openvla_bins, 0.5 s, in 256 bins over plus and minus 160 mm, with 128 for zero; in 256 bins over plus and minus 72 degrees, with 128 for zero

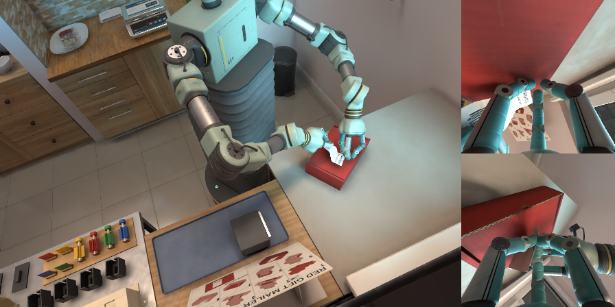R 379 -45 1051, 77 6 63, 54 -59 -60, 0, tips 0 -9 142, 4 1 141, -6 3 141. L 464 6 1042, 6 94 34, 99 -3 -11, 10, tips 0 13 147, 11 -7 147, -11 -6 147. Base. Camera 1802, -16 -55 -82

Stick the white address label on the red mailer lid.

128 128 128 128 128 128 0 128 124 132 132 130 133 123 131 134 128 128 128 128 128 128 31 128 128 128 128 128 128 128 128 128 128 128 128
